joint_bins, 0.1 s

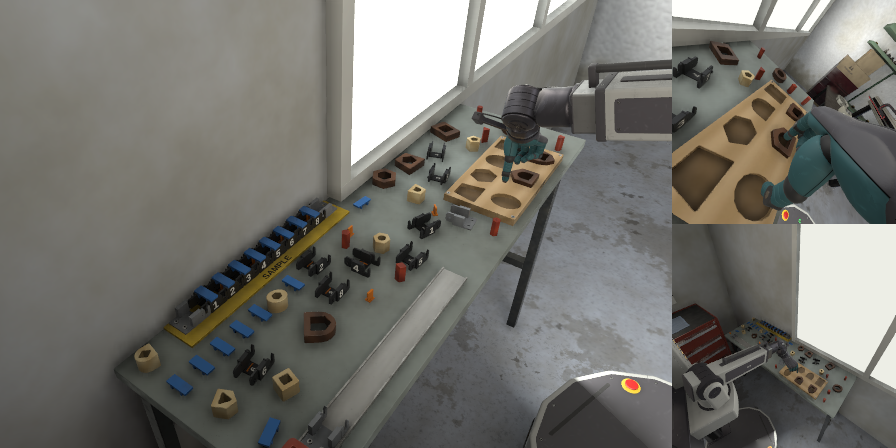R joints -18 72 24 -39 -74 99, 561 52 82, 1 0 -100, 36 -93 0, 43, tips 15 5 122, 15 90 122, 6 36 87, -9 31 77, -18 32 69. Torso joints 689. Base. Camera -68 1010 761, 63 -46 -62, -59 -81 0

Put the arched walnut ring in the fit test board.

117 129 131 129 124 131 118 128 128 128 128 128 128 128 128 128 128 128 128 128 128 128 128 128 128 128
